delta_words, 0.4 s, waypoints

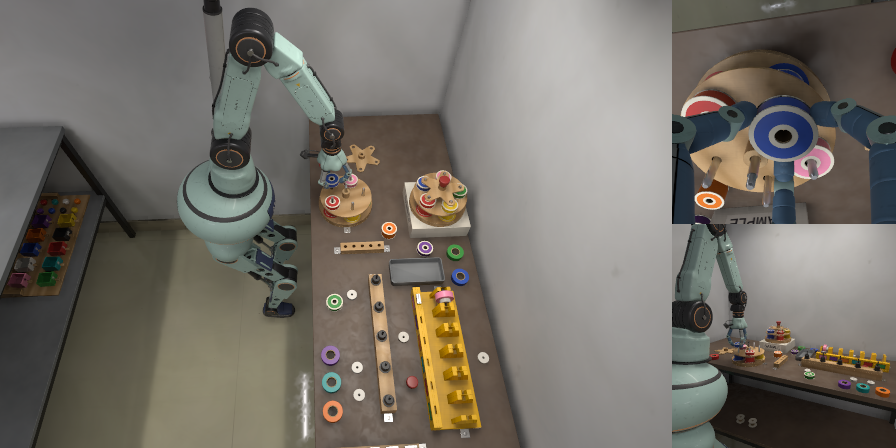R -11 1182 945, 0 100 0, 57 0 82, 46, tips 0 -32 146, 27 16 146, -26 15 146. Base. Camera 1290, 0 84 54, 100 0 0

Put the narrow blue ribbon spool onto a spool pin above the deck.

R down 29 close 15t500512496i486490494m515492494 B500500500
